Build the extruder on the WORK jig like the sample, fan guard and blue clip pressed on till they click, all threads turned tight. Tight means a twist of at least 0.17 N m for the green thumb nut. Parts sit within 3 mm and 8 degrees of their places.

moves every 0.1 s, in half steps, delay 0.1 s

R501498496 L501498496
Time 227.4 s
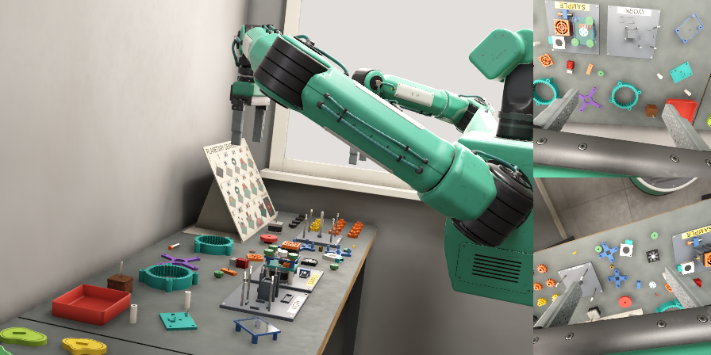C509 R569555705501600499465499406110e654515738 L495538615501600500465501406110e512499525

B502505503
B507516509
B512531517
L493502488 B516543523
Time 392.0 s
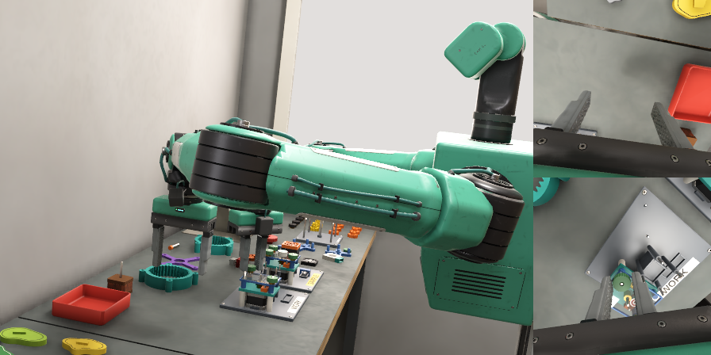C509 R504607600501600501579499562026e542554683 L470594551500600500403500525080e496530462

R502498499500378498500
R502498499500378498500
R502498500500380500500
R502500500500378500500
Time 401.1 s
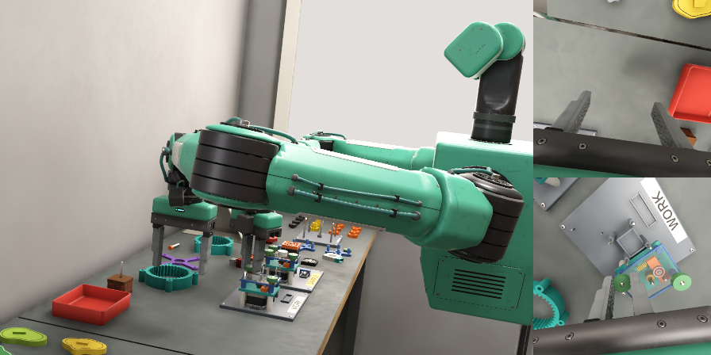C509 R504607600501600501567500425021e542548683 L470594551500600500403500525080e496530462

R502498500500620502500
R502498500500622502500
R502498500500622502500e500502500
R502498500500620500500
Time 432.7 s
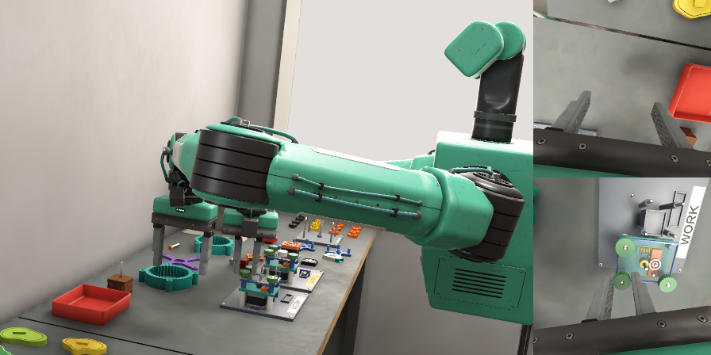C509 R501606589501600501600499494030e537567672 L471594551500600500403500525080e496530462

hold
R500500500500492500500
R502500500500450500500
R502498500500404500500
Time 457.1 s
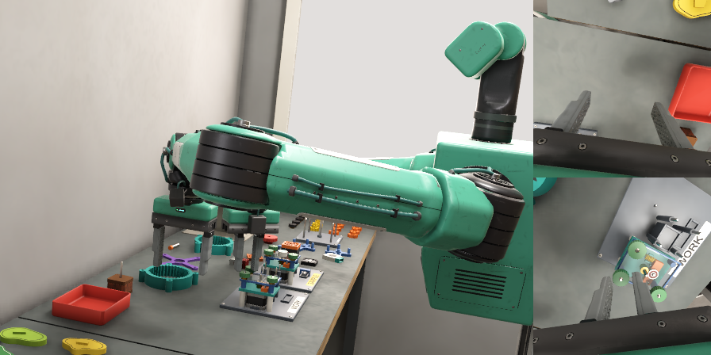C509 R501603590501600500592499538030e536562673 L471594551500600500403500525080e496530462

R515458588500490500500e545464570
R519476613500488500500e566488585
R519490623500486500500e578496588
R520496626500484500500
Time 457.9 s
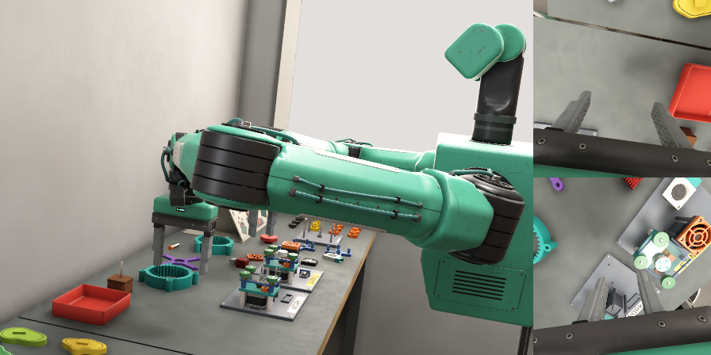C509 R508595636501600500583500556038e565553703 L471594551500600500403500525080e496531462

R519498623502486500500
R519498623502486500500e584486536
R519498623502486500500
R517500621500484500500
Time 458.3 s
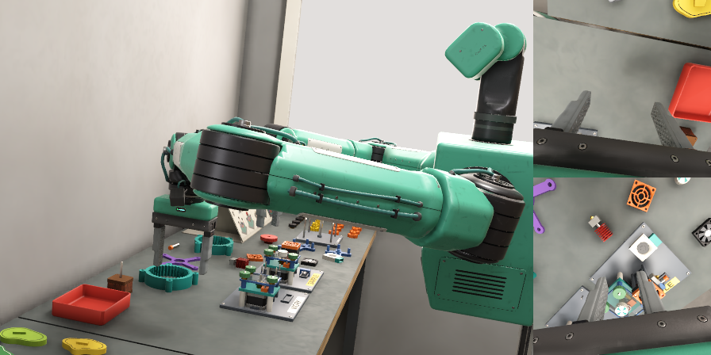C509 R512595663501600500577499564038e585552713 L471594552500600500403500525080e496530462

R517504619500484500500
R517512613502486500500
R515522602502488500500
R513536587500490500500
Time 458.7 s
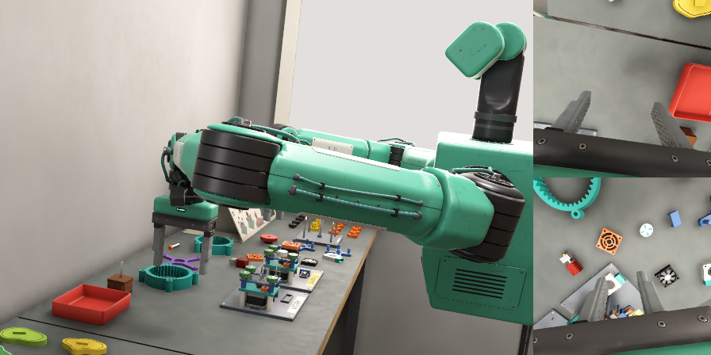C509 R516598688501600500570499572038e602551718 L471594552500600500403500525080e496530462

R510548570500492500500
R508560545502494500500
R505562524
R502548509
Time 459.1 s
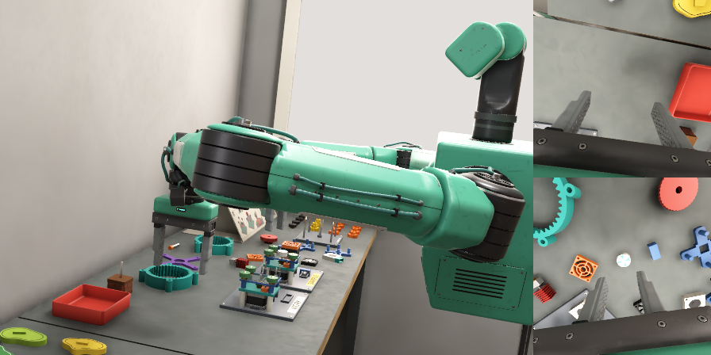C509 R519609701501600500565499576038e609553719 L471594552500600500403500525080e496530462

R500528500
R501510496
hold
hold
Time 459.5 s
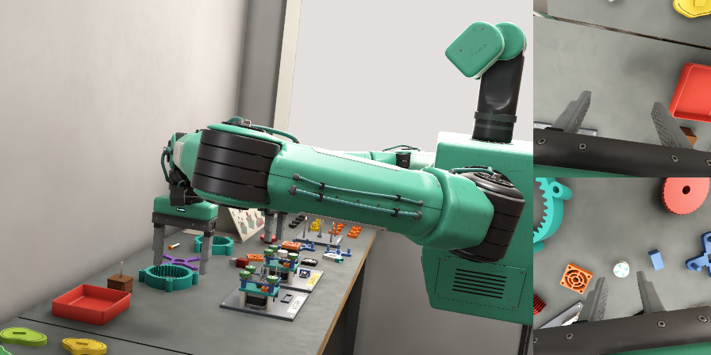C509 R519615702501600500565499576038e609555719 L471594552500600500403500525080e496530462

hold
R500498498
hold
R499500496
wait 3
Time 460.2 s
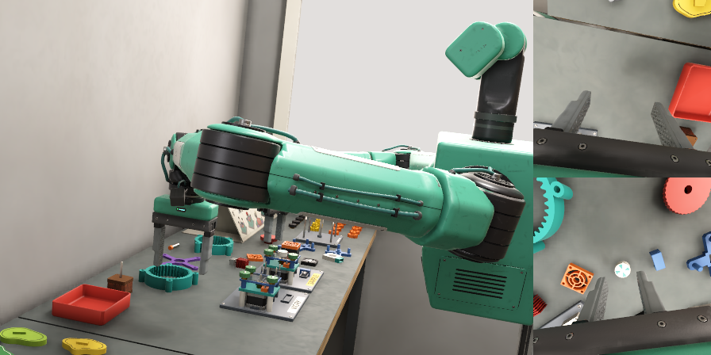C509 R518615702501600500565499576038e609555718 L471594552500600500403500525080e496530462

R500518498e496500499
R500538500e494506499
R500544500e492510498
R502538499
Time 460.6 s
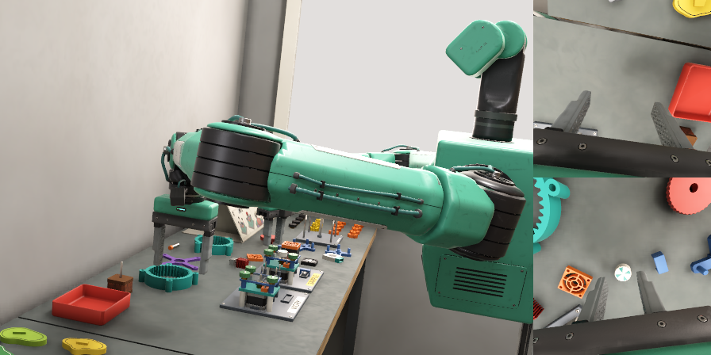C509 R518619702501600500565499576038e608555718 L471594552500600500403500525080e496530462

R502522499
hold
hold
R501496496500500500482
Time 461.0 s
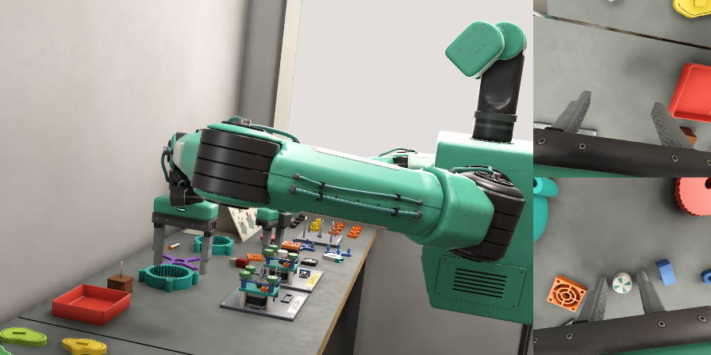C509 R518625702501600500565499576038e608557718 L471594552500600500403500525080e496530462

hold
hold
hold
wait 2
R502472499
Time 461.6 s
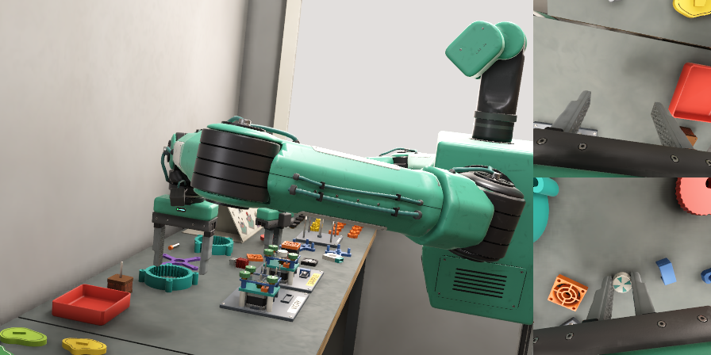C509 R518625702501600500565499576023e608557718 L471594552500600500403500525080e496530462

R503446497
R501420486500498500500
R501410471
R498412446500496500500
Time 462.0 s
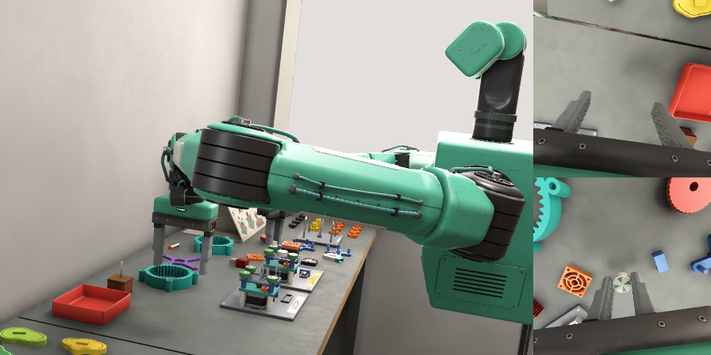C509 R518615701501600500565499576023e608554718 L471594552500600500403500525080e496530462

R497426423500494500500
R496444405500492500500
R494458394500492500500e448490492
R494470386500490500500
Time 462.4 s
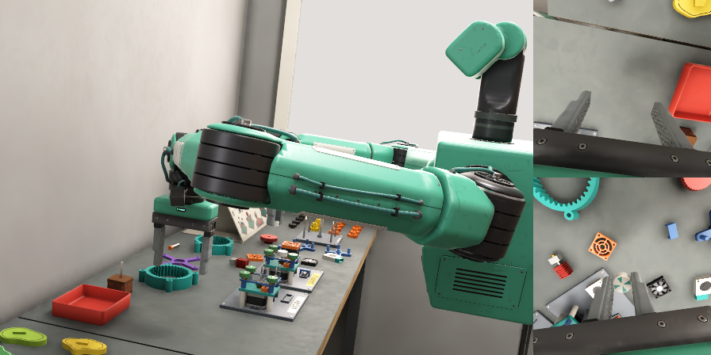C509 R517600686500600500562500578023e603552718 L471594552500600500403500525080e496530462

R495480382500490500500
R495488380500490500500
R494494377500492500500
R492498375498492500500
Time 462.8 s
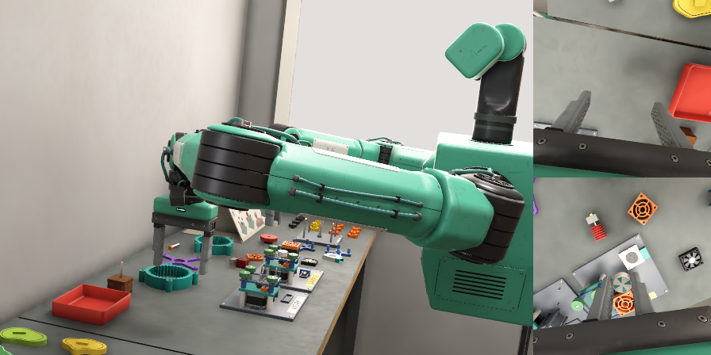C509 R515595662500600501556499583023e589552715 L471594552500600500403500525080e496530462

R494498375498490500500
R494498375500490500500
R495498373500490500500
R495500373500490500500e403500432
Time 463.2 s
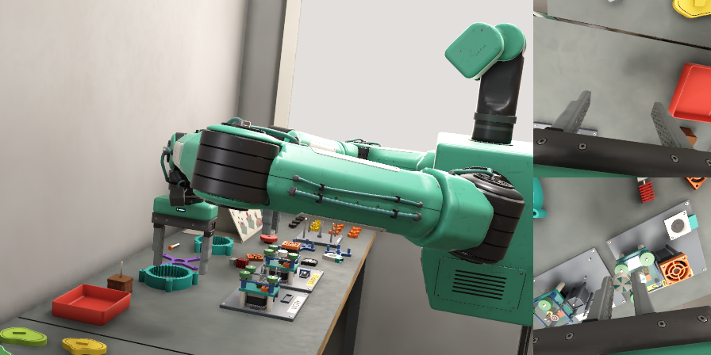C509 R513595635500600500551499586023e569553706 L471594552500600500403500525080e496530462

R494500375500490500500
R493502379498490500500
R494506386498492500500
R496514405500492500500
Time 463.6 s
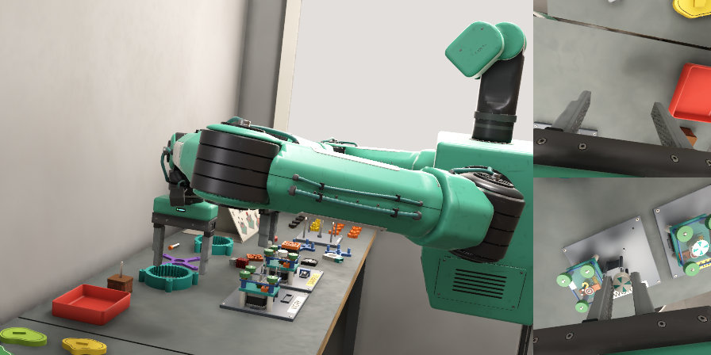C509 R510596608501600501544499590023e549554690 L471594551500600500403500525080e496530462

R498522430
R499526459498496501500
R501526480498498501500
R501522494
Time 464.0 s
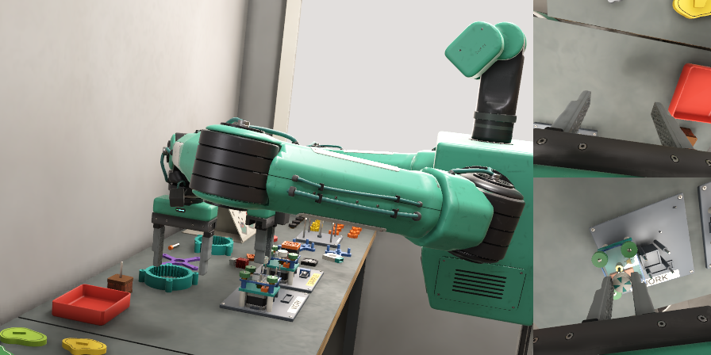C509 R509600592501600501540499592023e539556678 L471594551500600500403500525080e496530462

R500514498
R502508500
R504504501
hold
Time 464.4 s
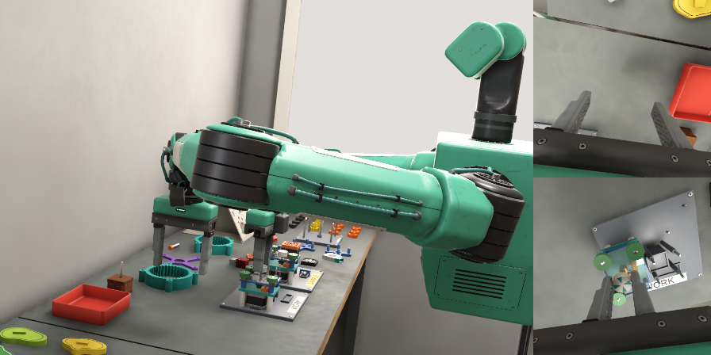C509 R509604591501600500540500592023e539559677 L471594551500600500403500525080e496530462

R502500500
hold
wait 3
R503498503
hold
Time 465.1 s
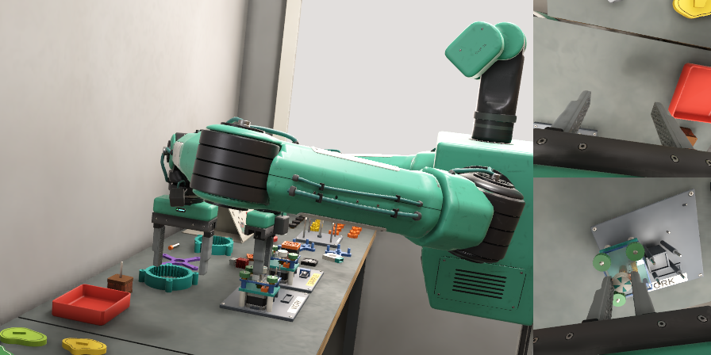C509 R509604591501600500540500592023e539559677 L471594551500600500403500525080e496530462

R503498503
hold
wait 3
R502502500
R500504500
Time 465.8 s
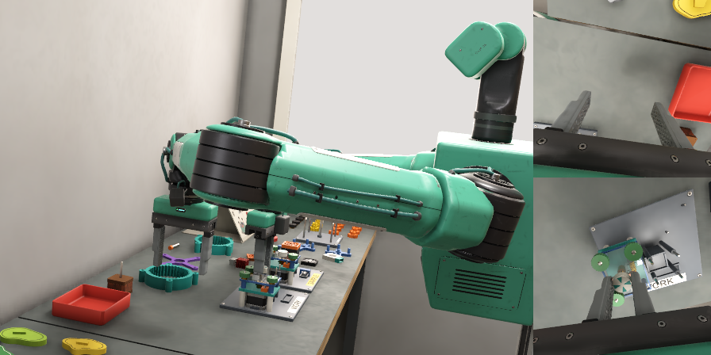C509 R509604592501600500540500592023e539559678 L471594551500600500403500525080e496530462

R500508500
R502510500
R502510500
R502508500
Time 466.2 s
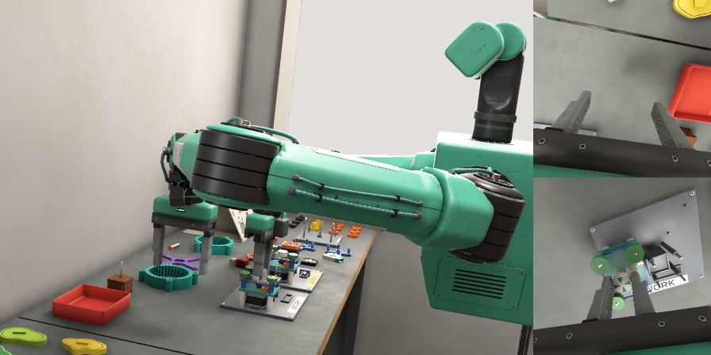C509 R509606592501600500540500592023e539560678 L471594551500600500403500525080e496530462

R502506500
hold
hold
hold
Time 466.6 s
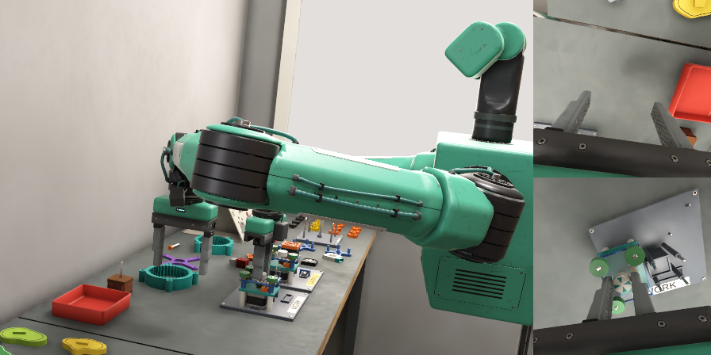C509 R509608592501600500540500592023e540561678 L471594551500600500403500525080e496530462

R502498500500500500505
hold
hold
hold
R502488500
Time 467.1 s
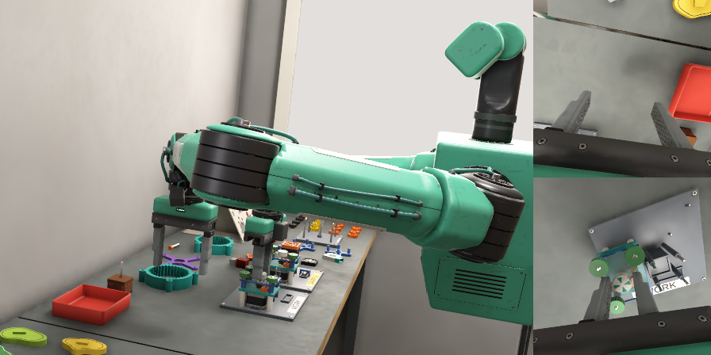C509 R509608592501600500540500592028e540561678 L471594551500600500403500525080e496530462

R504464501
R501448513500484500508
R495444538500452500500
R491456564500424500500
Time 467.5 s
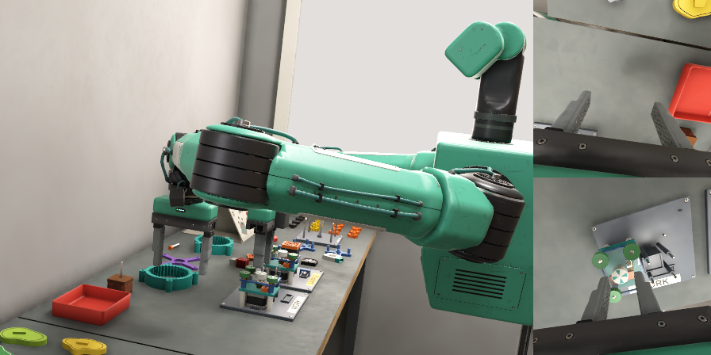C509 R509600594501600500531500595036e539557678 L471594551500600500403500525080e496530462

R491476576500408500500
R489492582500402500500
R487498581500400500500
R487498581500398500500
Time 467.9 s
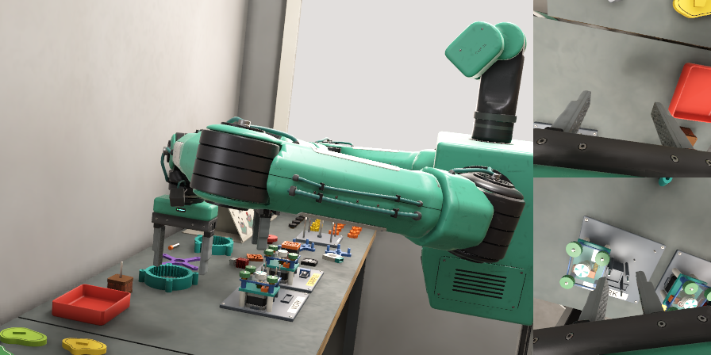C509 R506596610501600500465500594036e548554689 L471594551500600500403500525080e496530462

R487498581500398500500e546490541
R487498581502398500500
R487498581501398502500
R488500579500398500500
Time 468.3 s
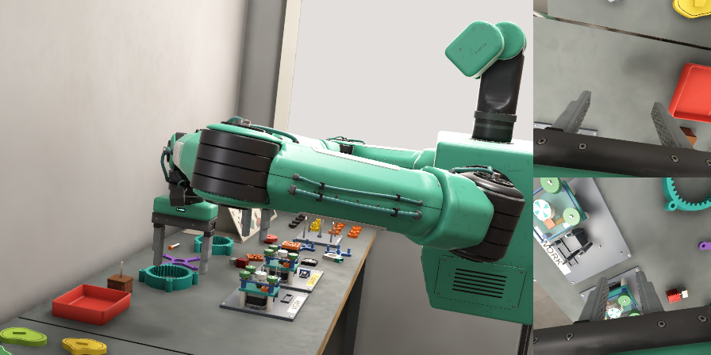C509 R504596628501600501411500545036e558552698 L471594551500600500403500525080e496530462

R488498579500398500500
R487498581500398500500
R488498579500400500500
R488504577500402500500
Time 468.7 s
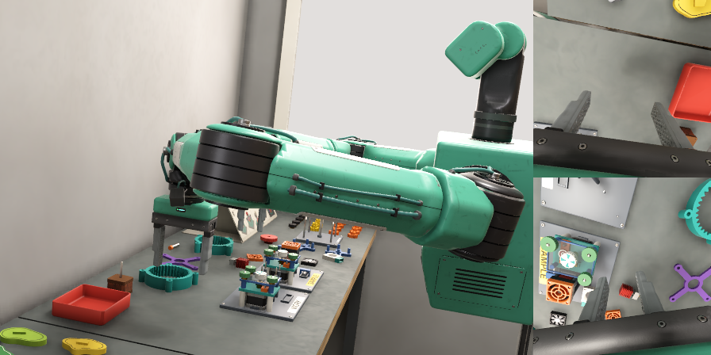C509 R501596645501600500404501472036e568552705 L471594551500600500403500525080e496530462

R489512575502404500500e531496517
R490528570502412500500
R491546557500424500500
R492560543500442500500
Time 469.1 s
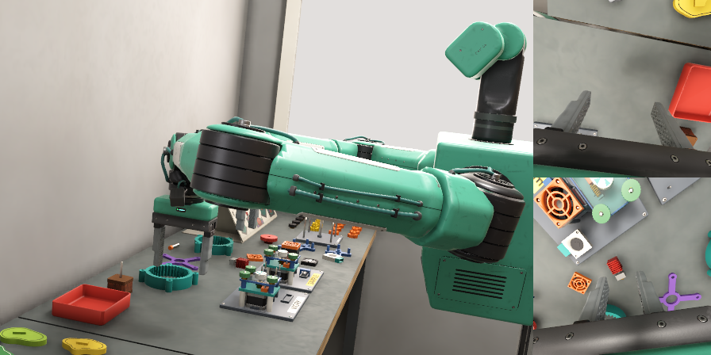C509 R499600661501600500442501419036e576552709 L471594551500600500403500525080e496530462

R496564526500466500500
R500556510501486502500
R502540500
R502520499
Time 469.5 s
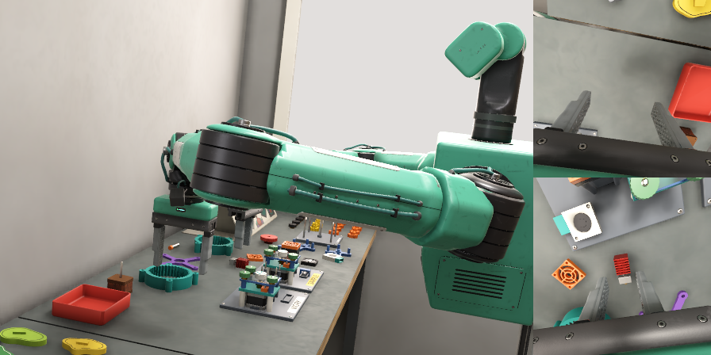C509 R498613666501600500462501408036e578556710 L471594552500600500403500525080e496530462

R501506496500500500500
hold
hold
hold
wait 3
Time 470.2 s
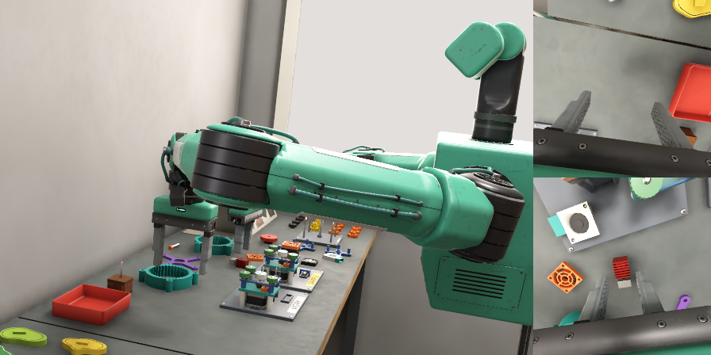C509 R498615666500600500462501408036e578558710 L471594552500600500403500525080e496530462

hold
R500514498
R500532498
R502540499
R502534499
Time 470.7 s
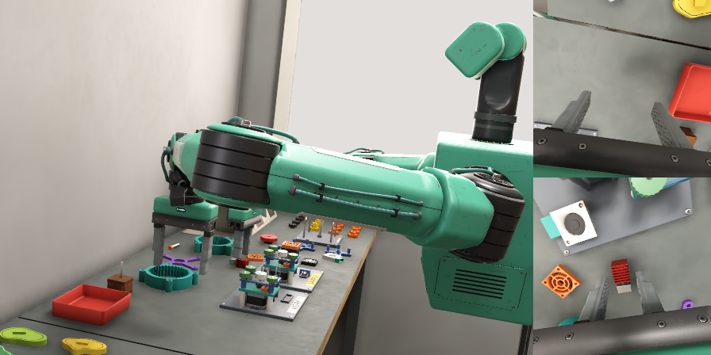C509 R498620666501600500462501408036e578559710 L471594551500600500403500525080e496530462

R502518499
hold
hold
R500498500500500500479
hold
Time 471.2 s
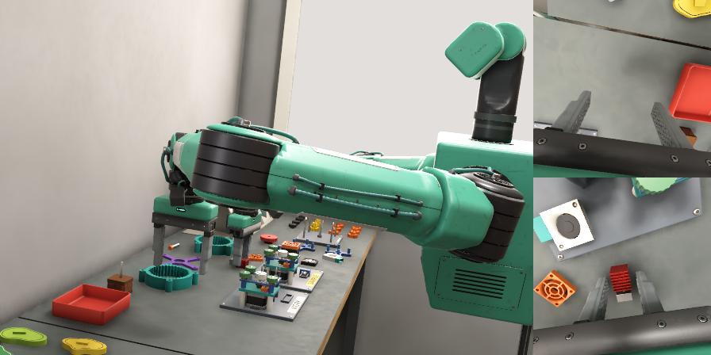C509 R498623666500600500462501408036e578561709 L471594552500600500403500525080e496530462

R502498499
hold
hold
R500498498500500500494
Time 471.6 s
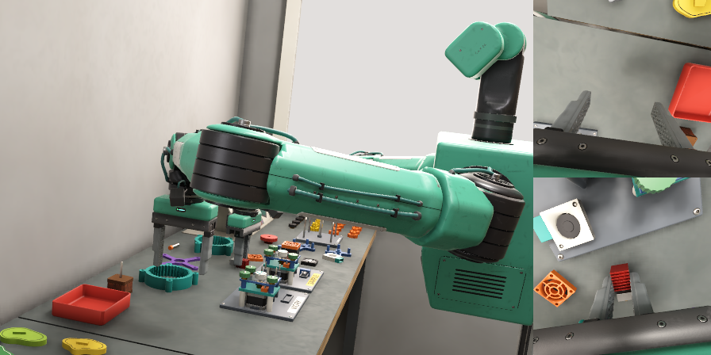C509 R498623666501600500462501408021e578561709 L471594552500600500403500525080e496530462

hold
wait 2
R502472500
R502444499500502500500
R507418489500508500500
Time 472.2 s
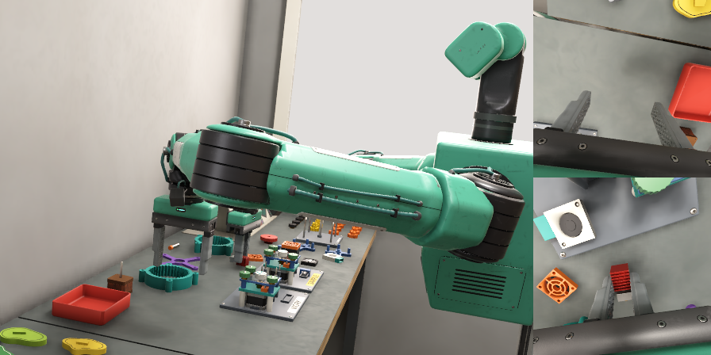C509 R497620666501600500461500408021e578560709 L471594552500600500403500525080e496530462

R510406476500514500500e490464500
R517406455500528500500
R522416433500544500500
R528436414500558498500
